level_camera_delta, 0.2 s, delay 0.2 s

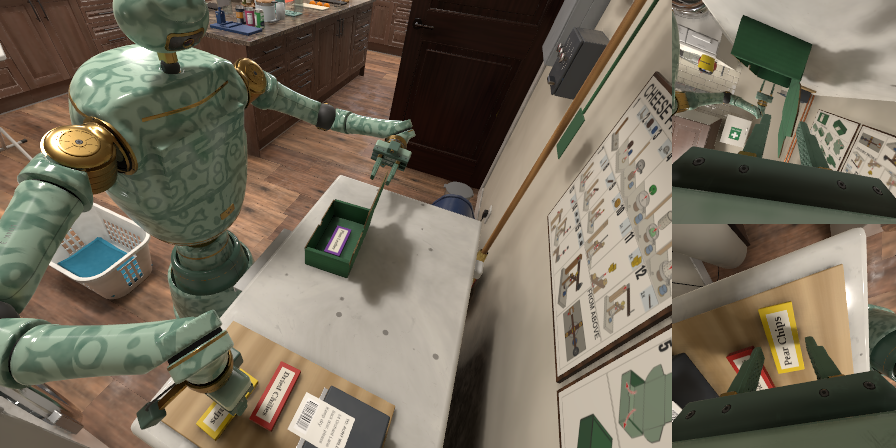R -152 605 175, 0 100 1, -86 0 50, 58. L 168 519 738, -37 25 -89, 93 13 -35, 37. Base. Camera 656, 5 70 72, 100 -7 0

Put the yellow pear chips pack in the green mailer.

R500524500500500500500 L500500500 B500500500
